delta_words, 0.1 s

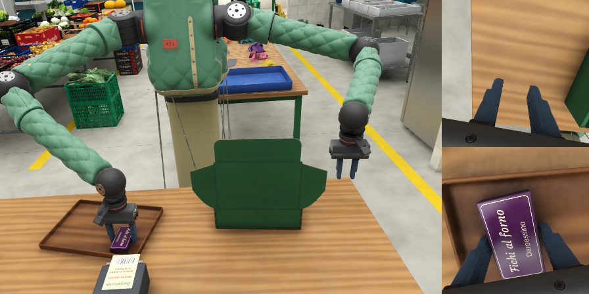R -358 758 811, 0 100 -6, -100 0 6, 60. L 371 633 924, 0 100 0, -100 0 8, 32. Base. Camera 778, -3 48 88, 100 6 0

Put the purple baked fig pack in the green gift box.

R left 1 up 1 away 1 tipaway 0 close 3 L right 0 B500500500
